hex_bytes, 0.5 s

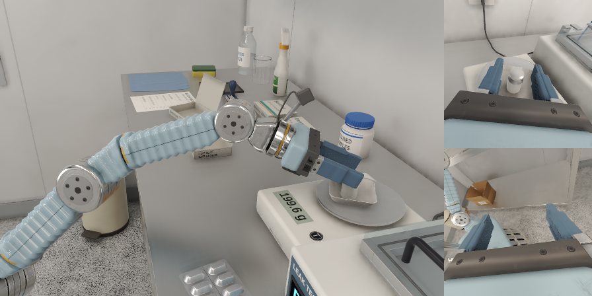R -444 426 28, 66 50 57, 51 26 -82, 94. L 238 340 586, 93 31 -22, -24 1 -97, 50. Camera 1363, 1 46 89, 100 -2 0

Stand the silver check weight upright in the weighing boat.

80080080080080080000096980F5367377F984176E
